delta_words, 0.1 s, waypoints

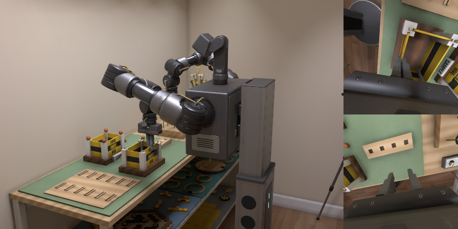R -8 537 2003, 0 100 0, 46 0 89, 37. L -114 602 1685, 0 100 0, -89 0 45, 3. Base. Camera 727, 0 25 97, 100 2 0

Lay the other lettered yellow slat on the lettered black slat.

R right 0 ccw 1 L down 8 tipaway 0 close 3 B500500500
